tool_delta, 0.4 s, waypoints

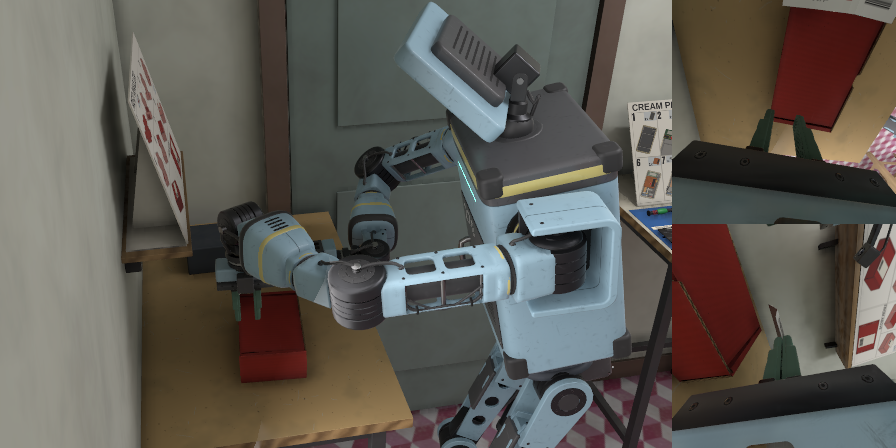R -116 958 1460, -99 6 -15, -6 -100 -2, 0. L -175 945 1286, 1 100 -1, 99 0 12, 28. Base. Camera 1089, 0 50 87, 100 0 0

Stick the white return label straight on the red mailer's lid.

R586490493500498500501 L500500500500500500500 B500500500
